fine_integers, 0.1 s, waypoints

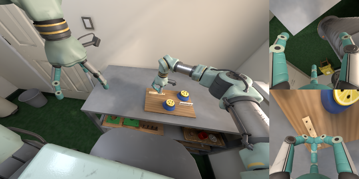R 584 -58 913, 0 0 -100, -67 74 -1, 0, tips 0 -7 133, 6 4 133, -7 4 132. L 295 246 1205, 0 0 -100, 0 -100 0, 142, tips 0 82 147, 71 -41 147, -71 -41 147. Base. Camera 103 19 1428, 66 14 -74, 22 -98 0
58424,-5849,91295,-11354,29279,-83,0,0,-744,13302,606,404,13282,-700,410,13234,29468,24612,120526,31390,13,-29,14210,0,8201,14657,7110,-4105,14652,-7110,-4105,14652,0,0,0

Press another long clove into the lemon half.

53643,-12025,94295,-10245,29685,48,22,0,-304,13014,53,-38,12829,-206,103,12877,29523,24534,120528,31395,11,-25,14210,0,8202,14656,7110,-4105,14652,-7110,-4105,14652,-23,-56,-2
